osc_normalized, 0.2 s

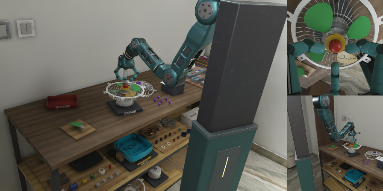R 487 187 987, 0 0 -100, -81 -59 0, 45, tips 0 -31 136, 26 15 136, -26 15 136. Base. Camera -706 627 1530, 81 -38 -44, -39 -92 7

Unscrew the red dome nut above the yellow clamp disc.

[0.001, -0.001, -0.077, -0.001, -0.001, -0.021, 0.40, 0.000, 0.000, 0.000, 0.000, 0.000, 0.000, 0.000, 0.000, 0.000, 0.000, 0.000, 0.000]
